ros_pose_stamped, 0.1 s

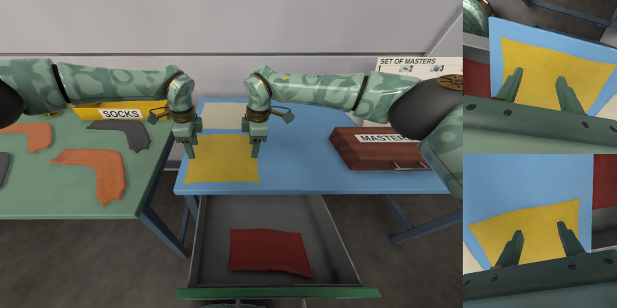R 587 -76 883, 0 -1 -100, -100 0 0, 56. L 582 131 884, -1 -2 -100, 100 1 -1, 55. Base. Head 0 46. Camera 203 0 1248, 70 0 -72, 0 -100 0
right_pose: {position: {x: 0.5869, y: -0.0762, z: 0.8827}, orientation: {x: 0.707, y: -0.707, z: 0.001, w: 0.004}}
right_gripper: {position: 0.0563}
left_pose: {position: {x: 0.5823, y: 0.1306, z: 0.8839}, orientation: {x: 0.704, y: 0.710, z: -0.010, w: 0.005}}
left_gripper: {position: 0.0555}
base: {forward: 0.0000, left: 0.0000, turn_left: 0.000}
head: {pan: 0.000, tilt: 0.801}

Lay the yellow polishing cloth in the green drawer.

right_pose: {position: {x: 0.6086, y: -0.0752, z: 0.8630}, orientation: {x: 0.707, y: -0.708, z: 0.002, w: 0.003}}
left_pose: {position: {x: 0.6039, y: 0.1306, z: 0.8631}, orientation: {x: 0.701, y: 0.713, z: -0.007, w: 0.008}}
base: {forward: 0.0000, left: 0.0001, turn_left: 0.000}
head: {pan: -0.002, tilt: 0.801}
